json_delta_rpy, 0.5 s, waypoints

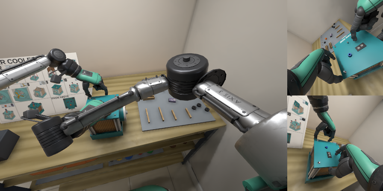R 410 89 165, 31 -2 -95, 80 -54 27, 30, tips 18 20 124, 15 86 125, 6 44 74, -10 40 66, -22 40 59. L 558 102 152, 1 0 -100, 2 100 0, 42, tips 15 -7 125, 15 -86 125, 6 -43 74, -10 -40 66, -21 -39 59. Base. Head -14 41. Camera 107 -19 551, 69 -18 -70, -23 -97 1

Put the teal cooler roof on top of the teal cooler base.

{"right": {"position": {"x": 2.4, "y": -0.5, "z": 0.4}, "rotation": {"roll": 0.0, "pitch": -0.2, "yaw": -0.2}, "grip": 0.40, "thumb": {"thumb_x": 0.2, "thumb_y": -8.5, "thumb_z": 1.2}, "index": {"index_x": 0.1, "index_y": 0.3, "index_z": -0.1}, "middle": {"middle_x": 0.0, "middle_y": 0.0, "middle_z": 0.1}, "ring": {"ring_x": -0.1, "ring_y": 0.0, "ring_z": -0.8}, "little": {"little_x": 0.1, "little_y": 0.1, "little_z": -0.4}}, "left": {"position": {"x": 0.5, "y": -0.1, "z": -0.4}, "rotation": {"roll": -0.3, "pitch": -0.7, "yaw": 0.2}, "thumb": {"thumb_x": -0.1, "thumb_y": 0.9, "thumb_z": -0.1}, "index": {"index_x": 0.0, "index_y": -0.4, "index_z": 0.0}, "middle": {"middle_x": 0.0, "middle_y": -0.1, "middle_z": -0.6}, "ring": {"ring_x": 0.0, "ring_y": -0.1, "ring_z": 0.5}, "little": {"little_x": 0.5, "little_y": -0.1, "little_z": -0.6}}, "base": {"forward": 0.0, "left": -0.2, "turn_left": 0.0}, "head": {"pan": 0.1, "tilt": 0.0}}
